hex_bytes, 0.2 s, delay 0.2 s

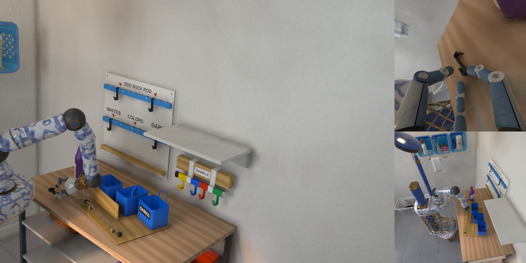R -590 926 1754, -76 50 42, 44 87 -24, 30, tips 0 -23 147, 20 12 147, -20 12 147. Base. Camera 1759, 3 30 95, 99 -11 0

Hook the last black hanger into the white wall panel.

802801853800800800C83800800800800800800800800800800800800
